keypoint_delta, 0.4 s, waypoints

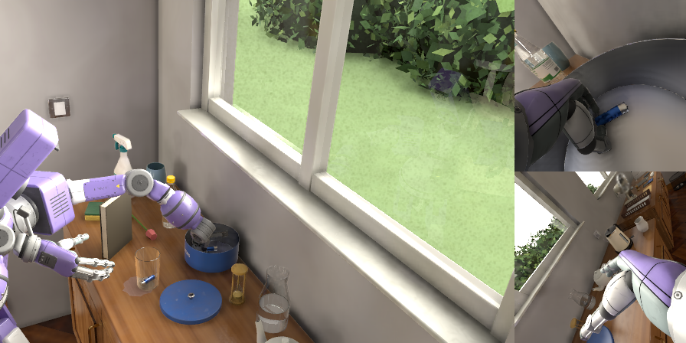R -335 791 1072, 63 28 72, 69 21 -69, 96, tips 15 -12 123, 21 106 124, 4 106 125, -13 107 122. L -112 1217 1703, 5 99 12, 28 11 -96, 15, tips 17 -26 106, 17 -68 108, 6 -43 74, -10 -40 66. Camera 1222, 4 45 89, 100 -8 0

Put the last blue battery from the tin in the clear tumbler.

R500500500t500500500 L500506500499499504502500496t500499500i500500500m500500500r500500499
